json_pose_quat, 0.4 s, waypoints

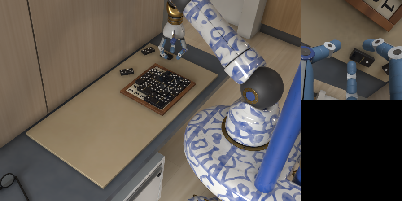R 527 -298 53, -4 3 -100, 100 3 -3, 41, tips 0 -28 147, 25 14 147, -25 14 147. Base. Camera -147 835 995, 41 -61 -68, -80 -60 5
{"arm": {"position": [0.527, -0.298, 0.053], "rotation": [0.023, -0.695, -0.718, 0.002], "gripper": 0.041, "thumb": [0.000, -0.028, 0.147], "index": [0.025, 0.014, 0.147], "middle": [-0.025, 0.014, 0.147]}, "base": [0.000, 0.000, 0.000]}

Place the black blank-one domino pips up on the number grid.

{"arm": {"position": [0.551, -0.315, 0.043], "rotation": [0.000, -0.696, -0.718, 0.003]}}
